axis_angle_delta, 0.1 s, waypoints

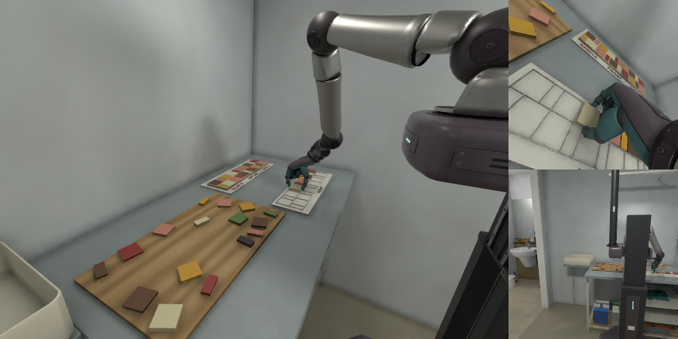R 459 -291 830, 0 0 -100, 100 0 0, 27, tips 15 17 124, 15 73 126, 7 45 63, -10 42 56, -22 42 51. Base. Camera 211 548 1212, 44 -83 -35, -88 -48 2

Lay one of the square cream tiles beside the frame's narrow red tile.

position: 0.0 0.0 -0.2; rotation: 0.47 -0.08 -0.88 0.3; gripper: 2.9; thumb: 0.0 -0.2 0.0; index: 0.0 0.2 0.0; middle: 0.0 0.0 0.1; ring: -0.1 0.0 0.1; little: 0.1 0.0 0.0
base: 0.0 0.0 0.0
